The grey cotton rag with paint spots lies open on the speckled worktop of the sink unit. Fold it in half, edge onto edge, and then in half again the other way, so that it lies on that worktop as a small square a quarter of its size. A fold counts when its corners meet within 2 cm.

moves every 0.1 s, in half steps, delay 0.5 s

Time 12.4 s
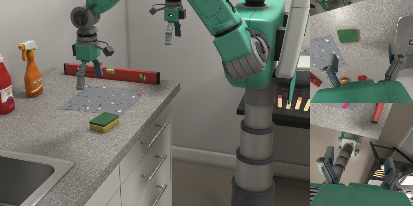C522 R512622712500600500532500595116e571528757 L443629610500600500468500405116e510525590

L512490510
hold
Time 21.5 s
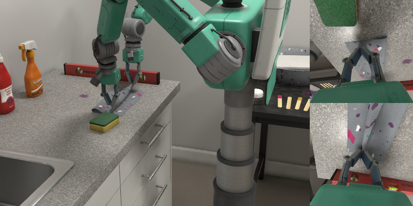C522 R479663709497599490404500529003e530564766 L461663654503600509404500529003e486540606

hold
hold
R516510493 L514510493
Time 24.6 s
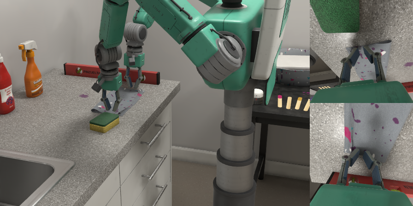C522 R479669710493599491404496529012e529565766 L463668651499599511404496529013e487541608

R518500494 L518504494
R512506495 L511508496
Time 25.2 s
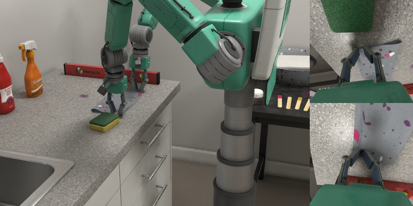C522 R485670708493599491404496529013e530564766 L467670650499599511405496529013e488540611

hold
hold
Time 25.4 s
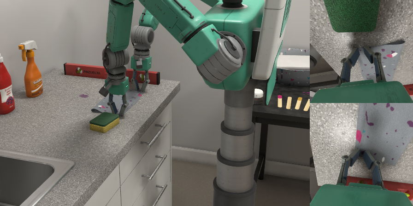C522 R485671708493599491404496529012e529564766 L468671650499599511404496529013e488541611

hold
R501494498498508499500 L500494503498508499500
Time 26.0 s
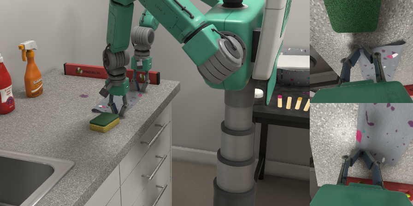C522 R486671708493599491404496529012e529564766 L468671650499599511404496529012e488541612

R501492498 L501492508500510500500e469518469
Le465522464
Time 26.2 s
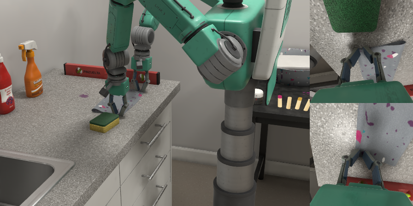C522 R485670708493599491406496535013e530563766 L468670651500600510406497535013e488541610

Le463524459
Le462528458
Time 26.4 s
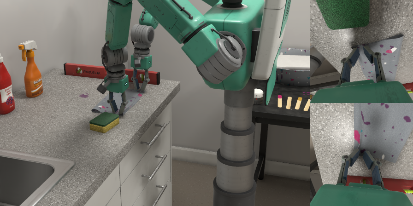C522 R486668708492599491411497545012e531561765 L468668654501600509411497545013e487541609

Le460532457
R501494498498510499521 L500494513500508500521e463538467
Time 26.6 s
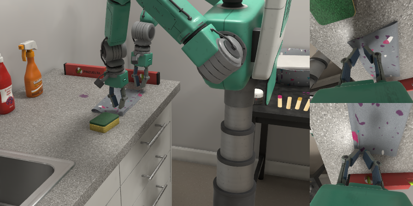C522 R486666708491599492415497552012e531560765 L468666656503600508415498552013e484542606

R501484498498530499500 L498484543498528499500e470542493
R503478500498544499500 L498478571498544499500e477546522
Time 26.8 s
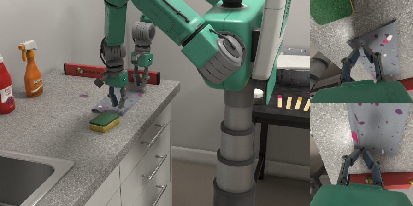C522 R485666708491599492415497552013e532560765 L467666656502600509415498552013e481544602

R504476501498548499500 L498478587498548499500e481550542
R504480501497548497500 L498480594497550497500
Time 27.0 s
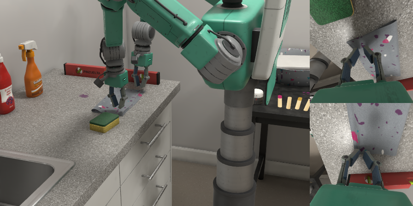C522 R486666708491599492415497552013e532560765 L467666656502600509415497552013e477547597

R503482500496548499500 L497482601497550497500
R503484500497548500500 L497484601498548499500
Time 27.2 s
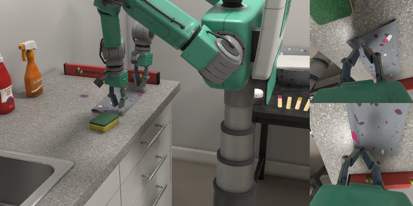C522 R485666708491599491418498557012e532559765 L467665658503600508418498557013e474551596

R506484499498550499500e501482486 L497486601500548500500
R504486498497550497500 L496488596500548500500e510570579
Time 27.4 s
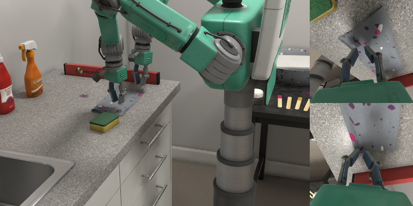C522 R486662708490599493433498574024e533556764 L466663670505600506432499574034e472556600

R501490498496548499500 L496490590498550499500e517574579
R501492498498548499500 L496492580497550500500e529568578
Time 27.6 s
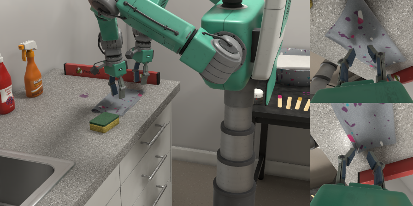C522 R486661708489599493447500585033e534553762 L466661681508600503448501585034e471561607

R504492498498550499500 L498492568499548502500
R504492498498546499500 L499494551500546500500
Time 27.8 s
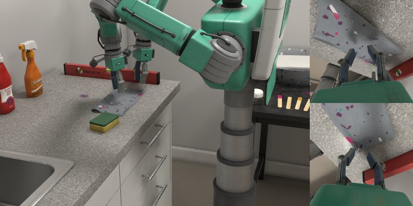C522 R486660708488599494459501591033e535550760 L465660689509600502460502591034e472567616

R503494497497540500500 L499494533500542500500
R501496496497534500500 L499496517500534500500
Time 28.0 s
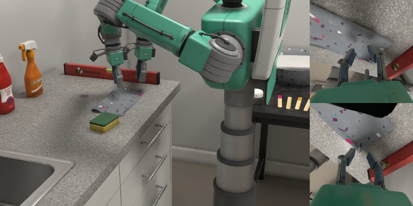C522 R486659709488599495482503598033e535549759 L465659702510600498482503598034e474575624

R501496496498526499500 L499496507500524500500
R501496496500516500500e497506500 L500498500500516500500
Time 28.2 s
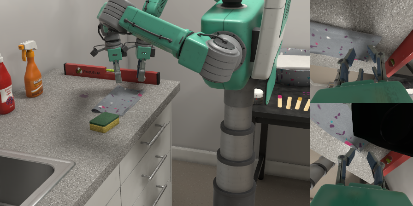C522 R486658709488599496496503600033e535546756 L464658709510599496496504600034e478581633

R501498498500506500500
hold
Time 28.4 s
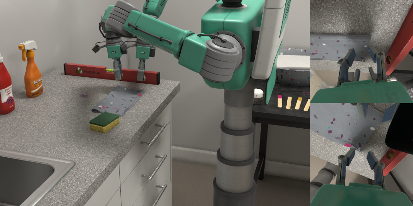C522 R486658709487599498513504599033e535544753 L464658714510599494513505599034e482585638

hold
hold
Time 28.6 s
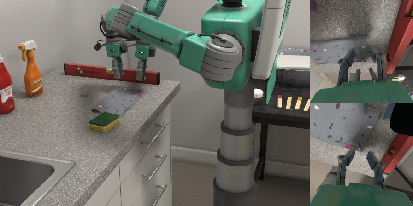C522 R486658709487599498526505596033e535543751 L464658716509599492526505596034e483586640

hold
hold
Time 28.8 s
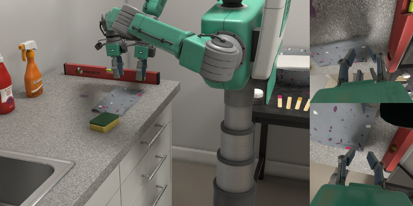C522 R486658709487599499529505595033e535543752 L464658716509599492529505595034e484587640

L504496495
hold
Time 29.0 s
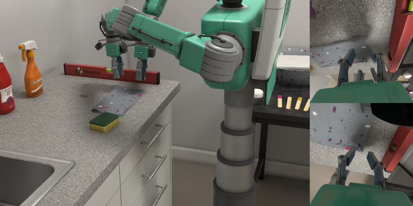C522 R486658709487599498529505596033e535543752 L464658716509599492529505596034e483587640

hold
L501496496
hold
L501498496
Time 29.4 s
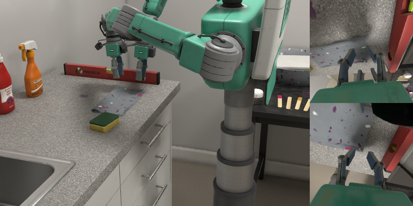C522 R486658709487599498529505596033e535543752 L464658716509599492529505596034e483587640

R497508497502504507500 L504508498500504500500
R494520498507508514500 L506520499500506500500
R493524499507510516500 L506526502502508501500
R493524499506508518500 L506526502502508501500
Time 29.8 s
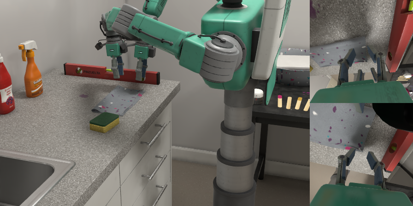C522 R486658709487599498529505596033e535543752 L464658716509599492529505596034e483586640

R497526500 L506526499
R501528498 L504528498
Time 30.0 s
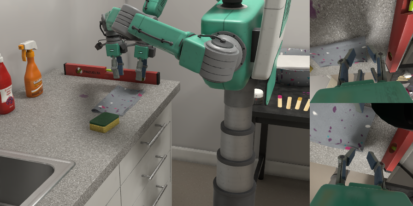C522 R486659709485599499530505595033e535543751 L464659716509599492530505595034e483587640

R504526498498502496500 L501526498
R509522495496500489500 L503520497
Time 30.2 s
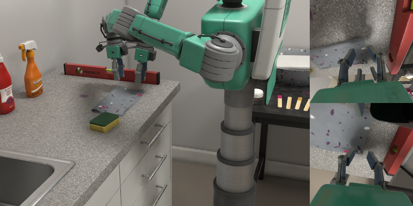C522 R485662709478597503534505594033e533541743 L464663717508599492533505594034e484589641

R515516494494500485500 L503512497
R516512493493500484500 L503510497
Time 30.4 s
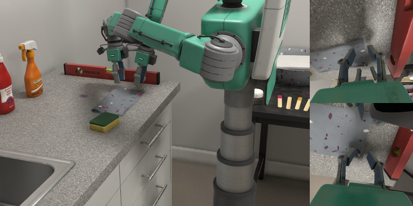C522 R484665709475597504534505594033e531540736 L465665717508599492535505594034e484591642

R509506495496498489500 L503506497
hold
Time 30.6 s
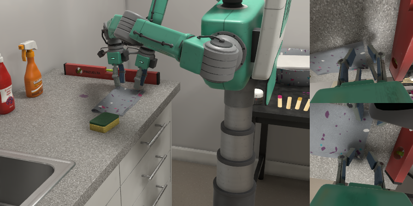C522 R485668709477597504535505594034e529542736 L465668717508599492535505594034e485593642

hold
R504502495500500500497 L501500496500502500497
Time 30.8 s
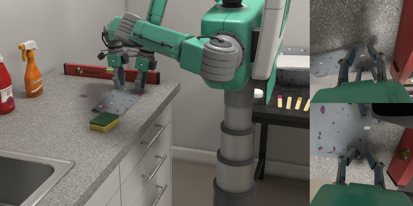C522 R486670709482598502535505593034e528545739 L465670717508599492535505594034e485594643

R504504495 L501502493
R502506494 L501504493499500502490
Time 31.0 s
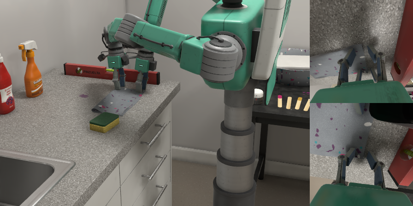C522 R487671709487599500535505594033e527547743 L465671717508599492534505594034e485595643

R501508493498502499500 L499504489
R500506487498502499484 L497502487500500500491
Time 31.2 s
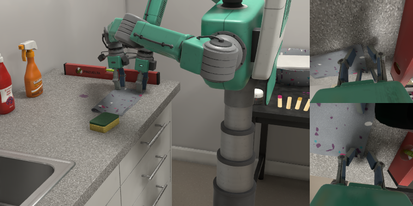C522 R487671708487599500535505594033e527547743 L465671717508599492535505594034e485595643

R499506486 L497502485
R497504485499500502491 L496502483498500499492
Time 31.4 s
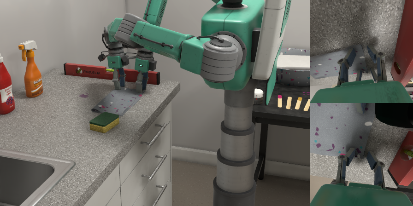C522 R487671708487599500534505594033e527547743 L465671717508599492535504593026e485595643

R497504485 L496502483
R497502487500500500495 L497502485500500500495
